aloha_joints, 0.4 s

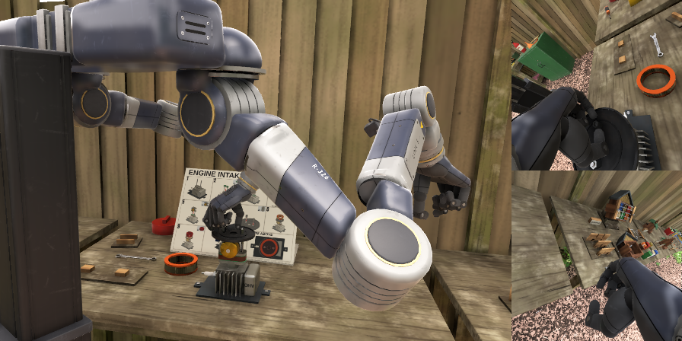R joints 87 61 -64 111 50 -89 25, 433 -431 311, 0 0 -100, 94 -34 0, 11, tips 17 29 107, 18 66 108, 6 44 74, -10 40 66, -21 39 59. L joints 8 80 -105 69 103 -106 -153, 404 83 166, 0 0 -100, 82 -58 0, 10, tips 18 -29 106, 17 -65 108, 7 -44 71, -10 -41 62, -22 -39 56. Torso joints 746. Base. Camera -352 -630 533, 77 62 -18, 63 -77 3
[0.138, 1.403, -1.830, 1.198, 1.796, -1.849, -2.666, 0.11, 0.018, -0.029, 0.106, 0.017, -0.065, 0.108, 0.007, -0.044, 0.071, -0.010, -0.041, 0.062, -0.022, -0.039, 0.056, 1.512, 1.060, -1.109, 1.932, 0.871, -1.562, 0.440, 0.11, 0.017, 0.029, 0.107, 0.018, 0.066, 0.108, 0.006, 0.044, 0.074, -0.010, 0.040, 0.066, -0.021, 0.039, 0.059, 0.746, 0.000, 0.000, 0.000]

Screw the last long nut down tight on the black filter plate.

[0.254, 1.392, -1.780, 1.183, 1.945, -1.756, -2.330, 0.11, 0.018, -0.029, 0.106, 0.017, -0.065, 0.108, 0.007, -0.043, 0.074, -0.010, -0.040, 0.065, -0.021, -0.039, 0.059, 1.511, 1.061, -1.109, 1.934, 0.871, -1.563, 0.442, 0.11, 0.017, 0.028, 0.107, 0.018, 0.065, 0.108, 0.006, 0.044, 0.074, -0.010, 0.040, 0.066, -0.021, 0.039, 0.059, 0.746, 0.000, 0.000, 0.000]
